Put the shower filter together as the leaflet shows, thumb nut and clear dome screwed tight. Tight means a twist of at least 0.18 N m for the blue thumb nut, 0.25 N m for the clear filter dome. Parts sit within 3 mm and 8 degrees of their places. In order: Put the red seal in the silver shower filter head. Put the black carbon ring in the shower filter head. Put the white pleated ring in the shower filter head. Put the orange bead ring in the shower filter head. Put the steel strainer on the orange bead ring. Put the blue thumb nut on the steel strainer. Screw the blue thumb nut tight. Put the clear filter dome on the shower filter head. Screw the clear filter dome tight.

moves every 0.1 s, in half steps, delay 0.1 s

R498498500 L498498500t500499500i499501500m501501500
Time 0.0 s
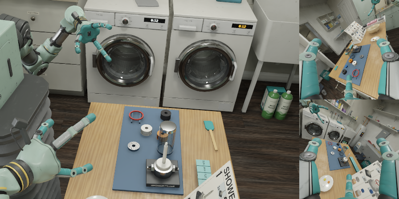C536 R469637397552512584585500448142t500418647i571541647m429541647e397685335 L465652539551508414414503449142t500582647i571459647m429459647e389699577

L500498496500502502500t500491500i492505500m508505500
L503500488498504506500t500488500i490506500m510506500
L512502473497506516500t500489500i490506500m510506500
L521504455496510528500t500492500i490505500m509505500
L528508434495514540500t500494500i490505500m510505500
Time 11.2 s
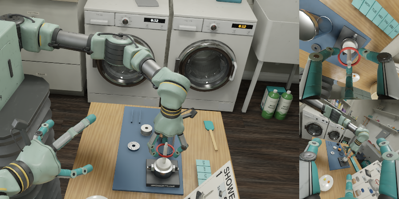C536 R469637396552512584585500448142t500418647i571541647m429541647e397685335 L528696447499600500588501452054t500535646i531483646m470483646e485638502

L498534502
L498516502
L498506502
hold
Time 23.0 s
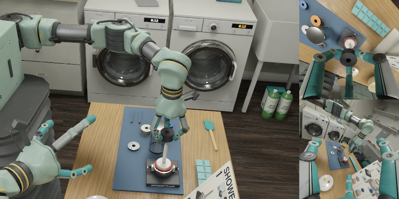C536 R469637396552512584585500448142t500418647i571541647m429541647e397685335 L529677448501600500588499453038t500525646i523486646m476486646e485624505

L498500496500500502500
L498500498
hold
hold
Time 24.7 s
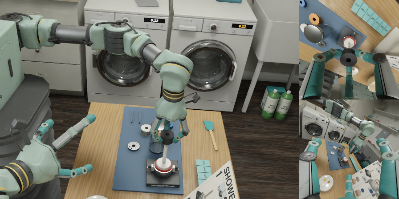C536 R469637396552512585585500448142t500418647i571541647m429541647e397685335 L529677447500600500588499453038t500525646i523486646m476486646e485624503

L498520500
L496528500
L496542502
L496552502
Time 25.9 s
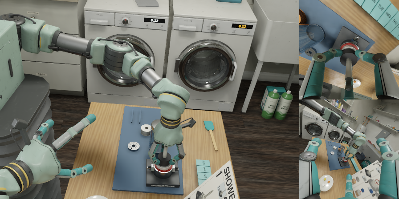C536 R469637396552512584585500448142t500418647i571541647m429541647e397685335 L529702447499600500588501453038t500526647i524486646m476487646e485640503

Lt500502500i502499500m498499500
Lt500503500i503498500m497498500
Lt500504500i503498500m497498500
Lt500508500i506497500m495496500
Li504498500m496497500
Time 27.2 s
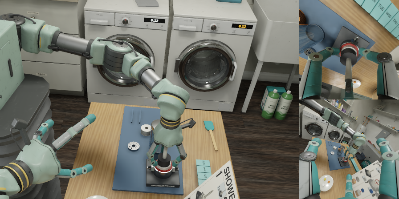C536 R469637396552512585585500448142t500418647i571541647m429541647e397685335 L529702447499600500588500452056t500536647i531482647m469482647e485640503

L496452504500494496500
L495430510499488492500
L486418527497480486500
L477418550495472480500
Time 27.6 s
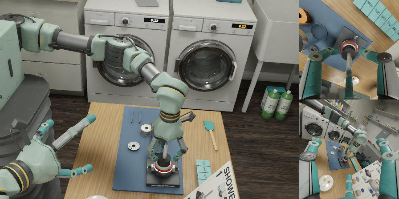C536 R469637396552512585585500448142t500418647i571541647m429541647e397685335 L528692448504600500590497458057t500536647i532482647m469482647e486635507

L465436582492468476500
L457454611492464474500
L450472629490462475500e484516655
L447484636488462475500
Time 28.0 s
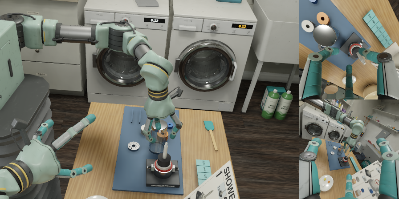C536 R469637397552512585585500448142t500418647i571541647m429541647e397685335 L523683463519598498595481476057t500536647i532482647m469482647e485633530

L444500634486464477500
L448518628486464477500
L451548617484464477500
L457572607484464475500e437560614
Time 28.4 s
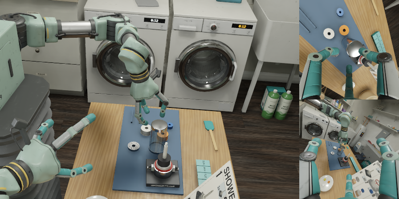C536 R469637397552512585585500448142t500418647i571541647m429541647e397685335 L515686484533594496594467499057t500536647i532482647m469482647e477640554

L464586593484468477500e434562602
L469584578485472481500
L476566556487480487500
L482544537491486491500
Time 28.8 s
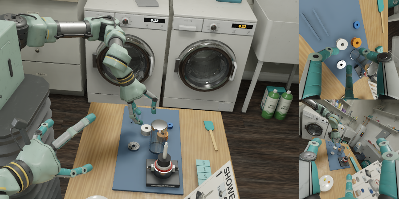C536 R469637397552512585585500448142t500418647i571541647m429541647e397685335 L510699498545589494588456518057t500536647i532482647m469482647e467650570

L489522519
L495510508
hold
L498500502
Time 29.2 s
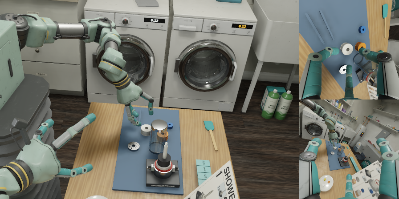C536 R469637397552512584585500448142t500418647i571541647m429541647e397685335 L509703500547588494587455521057t500536647i532482647m469482647e464652572

hold
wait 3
L498498498
hold
hold
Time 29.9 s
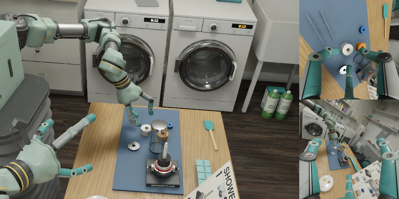C536 R469637397552512584585500448142t500418647i571541647m429541647e397685335 L509703500547588494587455521057t500536647i532482647m469482647e464652572

hold
hold
L502500502500500504500
L504506500501500512500
L510514499503500522500
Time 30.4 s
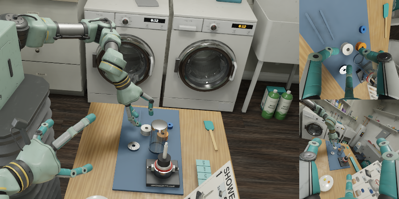C536 R469637397552512584585500448142t500418647i571541647m429541647e397685335 L509703500545589494588457521057t500536647i532482647m469482647e464652571

L516520497504500532500
L520524497504500538500
L520526497505500542500
L518528497505500542500
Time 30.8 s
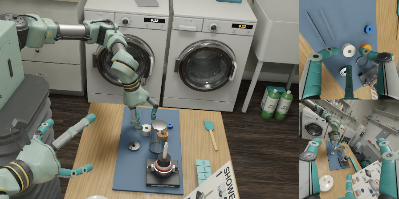C536 R469637397552512584585500448142t500418647i571541647m429541647e397685335 L512708500527596497595475520057t500536647i532482647m469482647e468652566

L518528497505500542500
L514528497504500538500
L512528497504500530500
L506526500503500520500
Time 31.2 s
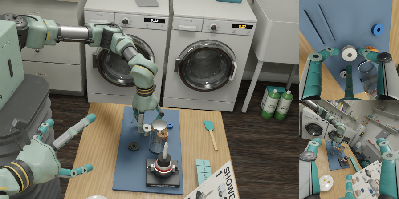C536 R469637397552512584585500448142t500418647i571541647m429541647e397685335 L514713499504600499598496520057t500536647i532482647m469482647e473652559

L502522500
L500514502
hold
hold
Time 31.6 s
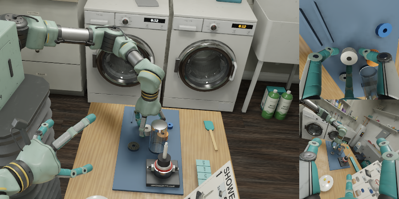C536 R469637397552512584585500448142t500418647i571541647m429541647e397685335 L514716499500600500598500520057t500536647i532482647m469482647e474653557

Lt500496500i496502500m504502500
Lt500488500i490506500m511506500
Lt500488500i490506500
Lt500488500i490506500m511506500
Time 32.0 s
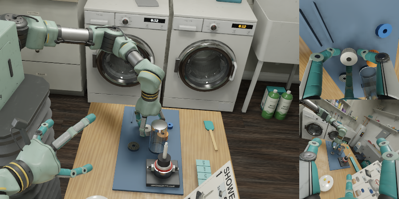C536 R469637397552512584585500448142t500418647i571541647m429541647e397685335 L514716499500600500598500520040t500527647i525486647m476486647e474653557

Lt500499500i495503500m501501500
Lt500496498i494503497m506504497
Lt500492496i489507494m511507494
Lt500488495i486508493m515509493
hold
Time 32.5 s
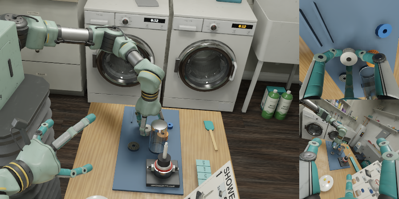C536 R469637397552512584585500448142t500418647i571541647m429541647e397685335 L514716499500600500598500520037t500526647i524487646m477487647e474653557

Lm514508494
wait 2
L498492500
L498482500500500498500
L496460502497500490500
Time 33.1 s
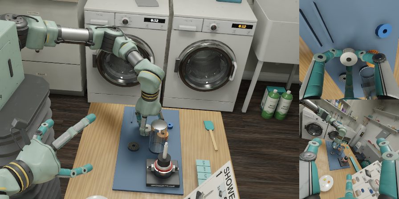C536 R469637397552512584585500448142t500418647i571541647m429541647e397685335 L514716499500600500598500520037t500525647i523487646m477487647e474652557

L496434502493500482500
L494400502488500469500
L492378501485500457500
L495370488483500447500
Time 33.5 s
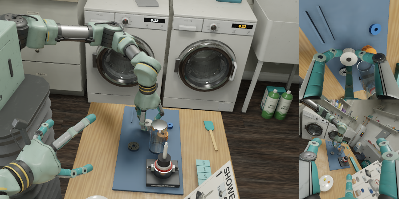C536 R469637397552512585585500448142t500418647i571541647m429541647e397685335 L514705499512599496597489520036t500525647i523487646m477487647e471647564

L500378468481500447500
L512400433483500455500
L522422402488500469500
L530442374497500492500
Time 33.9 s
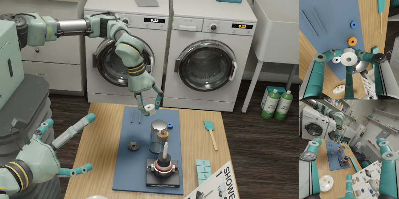C536 R468637397552512585585500448142t500418647i571541647m429541647e397685335 L516686492540591487590464523036t500525647i523487646m477487647e472642564

L535454361505500514500
L537462359512500533500
L533468366515500543500
L530474380515500545500
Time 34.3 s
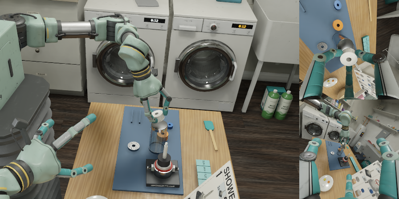C536 R469637396552512584585500448142t500418647i571541647m429541647e397685335 L523679470532594490593471522036t500525647i523487646m477487647e483634538

L525484394515500543500
L522492410512500537500
L518498433510500529500
L511500455505500520500
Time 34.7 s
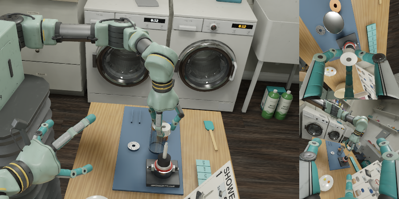C536 R469637396552512584585500448142t500418647i571541647m429541647e397685335 L527677452508600498598493520036t500525647i523487646m477487647e486627511

L506500476
L501500490500500504500
L500498498
L498498500
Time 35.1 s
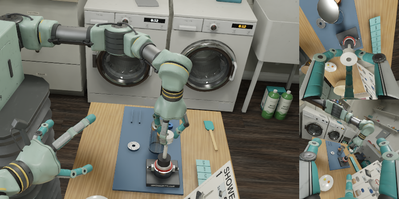C536 R469637396552512584585500448142t500418647i571541647m429541647e397685335 L528677447501600500598499520036t500525647i523487646m477487647e485626504

L498498500
hold
hold
hold
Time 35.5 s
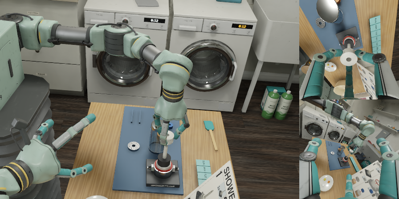C536 R469637396552512585585500448142t500418647i571541647m429541647e397685335 L528677447501600500598499520036t500525647i523487646m477487647e485626503

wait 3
L496496504
hold
L496496504500500502500
hold
L496498504
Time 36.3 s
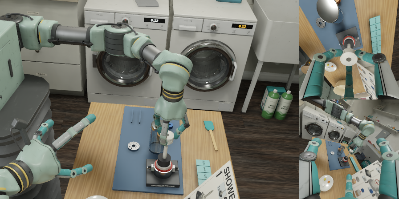C536 R469637396552512585585500448142t500418647i571541647m429541647e397685335 L528677447500600500598500520036t500525647i523487646m477487647e485625503

hold
hold
L498502504
L500506502502500498500
L500516502
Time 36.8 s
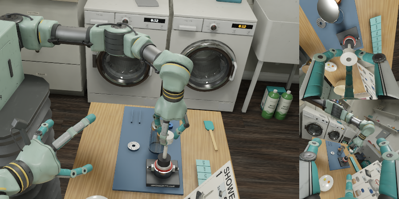C536 R469637396552512585585500448142t500418647i571541647m429541647e397685335 L528678447500600500598500520036t500525647i523487646m477487647e485626503

L498524500
L498532502
L498538502
L498550504
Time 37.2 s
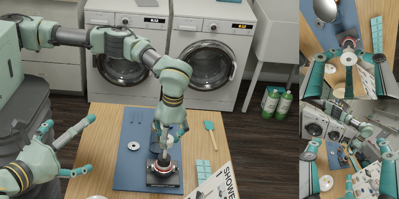C536 R469637396552512585585500448142t500418647i571541647m429541647e397685335 L529683447500600501598499520036t500525647i523487646m477487647e485629503

L498560504
L498562504
L498556504
L498540504
